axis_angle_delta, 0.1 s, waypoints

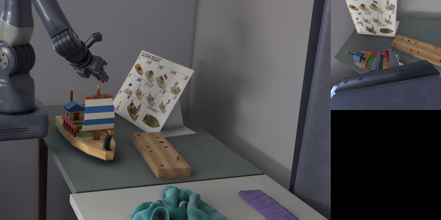R 343 -67 274, 68 43 -60, 54 -84 1, 19. Base. Camera -253 -1737 689, 43 86 -28, 90 -43 8

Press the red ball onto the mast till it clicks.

position: 0.0 0.1 0.1; rotation: -0.75 0.08 0.65 0.1; gripper: 0.0
base: 0.1 0.1 0.0
